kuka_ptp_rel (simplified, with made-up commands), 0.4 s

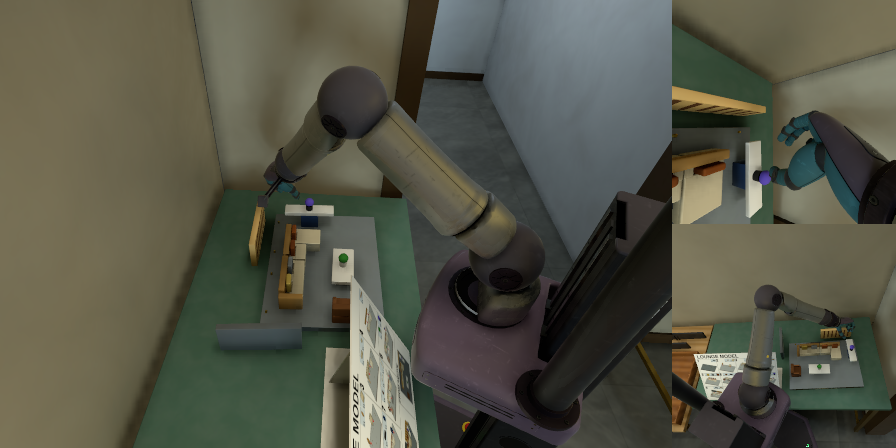R joints -10 52 -30 95 114 -8 -115, 612 -204 162, -13 -47 -88, 97 -25 -1, 41, tips 15 19 125, 24 74 125, 6 75 126, -10 41 65, -21 39 59. Torso joints 795. Base. Camera 112 560 889, 31 -67 -68, -89 -45 4

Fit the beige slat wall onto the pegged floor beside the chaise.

PTP_REL {A1 13.93, A2 -2.70, A3 14.57, A4 -1.94, A5 -17.21, A6 9.25, A7 2.60}
GRIP(32.2)
SET_thumb({thumb_x 0.0, thumb_y 5.0, thumb_z 0.0})
SET_index({index_x 0.0, index_y -0.8, index_z 0.0})
SET_middle({middle_x 0.0, middle_y -1.0, middle_z 0.0})
SET_ring({ring_x 0.1, ring_y -1.0, ring_z 0.8})
SET_little({little_x -0.3, little_y 0.0, little_z 1.0})
